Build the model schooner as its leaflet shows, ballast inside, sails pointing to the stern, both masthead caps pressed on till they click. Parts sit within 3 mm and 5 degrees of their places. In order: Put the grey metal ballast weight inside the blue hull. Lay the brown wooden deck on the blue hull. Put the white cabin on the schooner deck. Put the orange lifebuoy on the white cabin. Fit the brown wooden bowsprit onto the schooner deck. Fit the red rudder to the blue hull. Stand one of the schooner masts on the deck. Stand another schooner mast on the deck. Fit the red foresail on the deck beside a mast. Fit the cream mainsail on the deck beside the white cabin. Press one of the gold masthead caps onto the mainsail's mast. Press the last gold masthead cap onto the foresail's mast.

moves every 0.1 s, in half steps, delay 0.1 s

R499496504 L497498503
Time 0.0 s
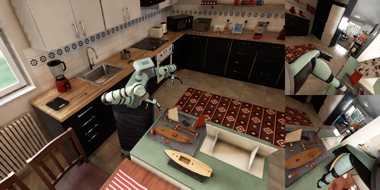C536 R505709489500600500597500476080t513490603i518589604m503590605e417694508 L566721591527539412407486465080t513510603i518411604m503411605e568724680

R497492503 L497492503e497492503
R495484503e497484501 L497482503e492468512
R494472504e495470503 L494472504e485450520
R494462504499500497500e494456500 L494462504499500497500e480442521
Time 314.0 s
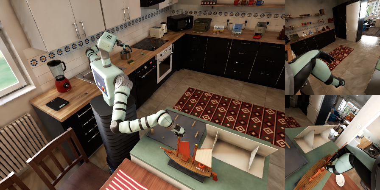C536 R544715428507598519593500464003t513528604i513550605m506538553e448693432 L446674689533582453418500443062t513498605i520423606m505423606e350661665

R502498501
hold
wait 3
R501498503
hold
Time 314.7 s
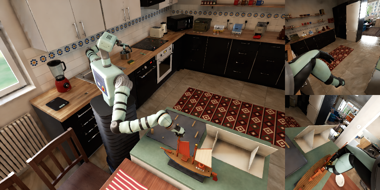C536 R544716428508598518593499464003t513528604i513550605m506538553e448693432 L446674689533582453418500443062t513498605i520423606m505423606e350661665

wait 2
R501498503
R501498504
R499500504
R499502502
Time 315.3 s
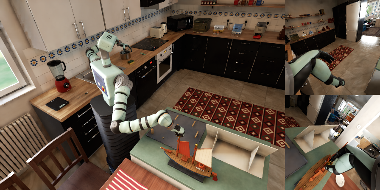C536 R544716429508598518593499464003t513528604i513550605m506538553e448693432 L446674689533582453418500443062t513498605i520423606m505423606e350661665

hold
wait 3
R500496500
hold
R502500501
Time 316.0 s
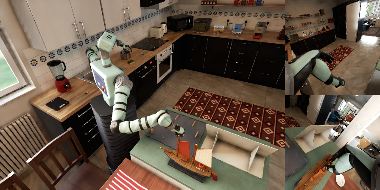C536 R544716429508598518593500464003t513528604i513550605m506538553e448693432 L446674689533582453418500443062t513498605i520423606m505423606e350661665

R502500501
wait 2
R500498500
R501500498
R501502498
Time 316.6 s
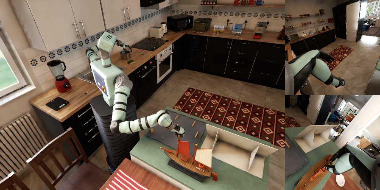C536 R544716428508598518593499464003t513528604i513550605m506538553e448694432 L446674689533582453418500443062t513498605i520423606m505423606e350661665

R500506500
R499506502t503512496
R502506501
R502504501
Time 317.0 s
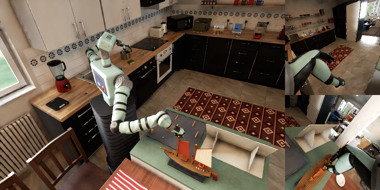C536 R544718428508598518593499464003t514528604i513550605m506538553e448695433 L446674689533582453418500443062t513498605i520423606m505423606e350661665

hold
Rt500511496
hold
hold
